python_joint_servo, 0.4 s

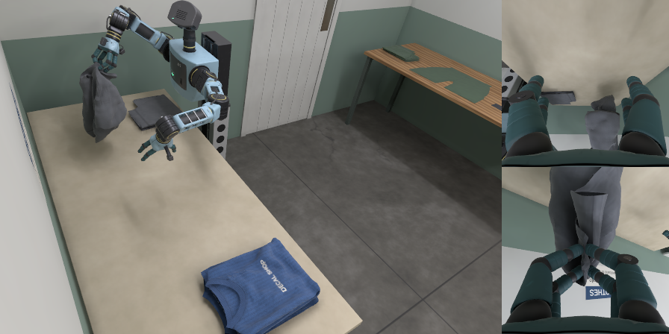R joints 128 11 -90 81 99 -73 -45, 515 86 425, 55 32 -77, -50 86 0, 0, tips 18 -10 128, 19 6 127, -19 8 128, -19 -7 128. L joints 118 75 -111 58 -55 107 -11, 438 501 239, 0 -53 -85, 100 0 0, 112, tips 19 66 131, 19 -66 131, -19 -66 131, -19 66 131. Torso joints 659. Base. Camera 840 1607 1148, -49 -60 -64, -83 55 12
right.servo_j([2.233, 0.197, -1.573, 1.413, 1.729, -1.279, -0.794])
right.gripper.move(0.000)
right.move_thumb(0.018, -0.010, 0.128)
right.move_index(0.019, 0.006, 0.127)
right.move_middle(-0.019, 0.008, 0.128)
right.move_ring(-0.019, -0.007, 0.128)
left.servo_j([2.057, 1.314, -1.944, 1.011, -0.965, 1.863, -0.197])
left.gripper.move(0.112)
left.move_thumb(0.019, 0.066, 0.131)
left.move_index(0.019, -0.066, 0.131)
left.move_middle(-0.019, -0.066, 0.131)
left.move_ring(-0.019, 0.066, 0.131)
torso.move(0.659)
base.move(0.000, 0.000, 0.000)

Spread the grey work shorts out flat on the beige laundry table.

right.servo_j([2.256, 0.025, -1.536, 1.244, 1.733, -1.242, -0.762])
right.move_thumb(0.018, 0.015, 0.113)
right.move_index(0.019, -0.029, 0.099)
right.move_middle(-0.019, -0.028, 0.099)
right.move_ring(-0.019, 0.029, 0.098)
left.servo_j([2.041, 1.317, -1.943, 0.976, -0.928, 1.880, -0.223])
